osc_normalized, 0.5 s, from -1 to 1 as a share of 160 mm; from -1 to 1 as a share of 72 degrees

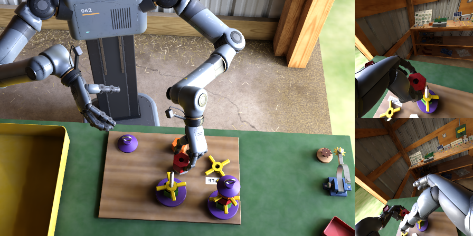R 551 -17 493, 20 87 -45, 96 -26 -7, 96, tips 17 -13 122, 29 106 123, 6 107 125, -18 107 121. L 649 187 263, 14 -42 -90, -91 -42 6, 30, tips 16 -14 124, 26 -77 125, 6 -45 63, -14 -43 56. Camera 1337 1 1750, -49 11 -86, 17 99 3

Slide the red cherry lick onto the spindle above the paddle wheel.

[0.000, -0.003, 0.000, 0.000, 0.000, 0.000, -1.00, 0.000, 0.000, 0.000, 0.000, 0.000, 0.000, 0.000, 0.000, 0.000, 0.000, 0.000, 0.000, 0.070, -0.178, -0.130, 0.001, 0.006, 0.021, 0.70, 0.000, 0.000, 0.000, 0.000, 0.000, 0.000, 0.000, 0.000, 0.000, 0.000, 0.000, 0.000]
